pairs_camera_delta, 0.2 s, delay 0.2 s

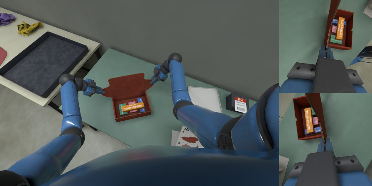R 85 -77 910, -53 51 68, -23 -85 47, 7. L -242 -9 873, 62 25 74, 23 85 -47, 6. Base. Head -12 61. Camera 947, 0 -48 -88

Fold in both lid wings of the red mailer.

R: position x=+0 y=+10 z=-5 rotation rx=+0.0 ry=+6.2 rz=+11.1 grip=-7 | L: position x=+5 y=+9 z=-5 rotation rx=+0.4 ry=-6.1 rz=-11.1 grip=-6 | base forward=+0 left=+0 turn_left=+0.0
